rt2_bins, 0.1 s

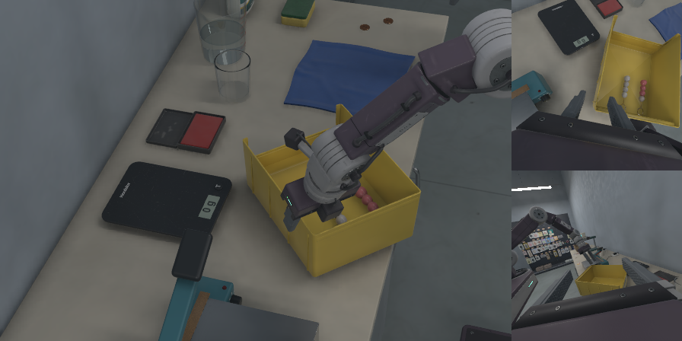R 417 -224 314, 34 94 -7, 94 -34 1, 110. L 527 263 150, 27 -32 -91, -73 -69 2, 50. Camera 289 1208 1209, 23 -68 -70, -96 -29 -4

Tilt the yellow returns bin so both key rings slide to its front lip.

0 128 128 128 128 128 128 0 131 126 122 128 128 128 139
